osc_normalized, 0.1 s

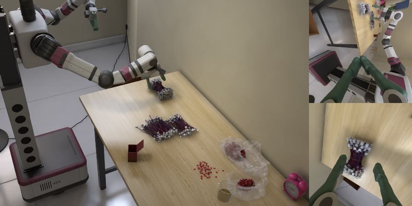R 594 -326 101, 35 1 -94, -93 -8 -35, 73. L 439 178 212, -11 -87 -49, 9 -50 86, 0. Camera -149 -1597 1153, 39 67 -63, 88 -46 6

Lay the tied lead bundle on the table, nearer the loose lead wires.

[0.017, 0.031, 0.009, 0.007, -0.012, 0.015, -0.45, -0.002, -0.001, -0.002, 0.000, 0.000, 0.000, 1.00]
